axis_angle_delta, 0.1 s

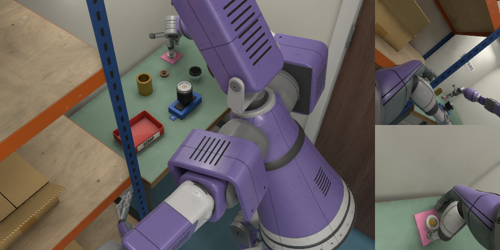R 627 -485 38, 0 0 -100, 57 -82 0, 50, tips 15 14 125, 23 79 126, 6 79 126, -10 40 66. L 230 243 230, 4 -100 -3, -100 -4 -8, 96, tips 15 12 123, 21 -106 124, 4 -106 125, -13 -107 122. Base. Camera -139 626 1170, 34 -54 -77, -86 -50 -3

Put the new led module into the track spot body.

right position: 0.0 0.0 -1.1; gripper: 5.0; thumb: 0.0 0.0 0.0; index: 0.0 0.0 0.0; middle: 0.0 0.0 0.0; ring: 0.0 0.0 0.0
left position: 0.0 0.0 0.0
base: 0.0 0.0 0.0
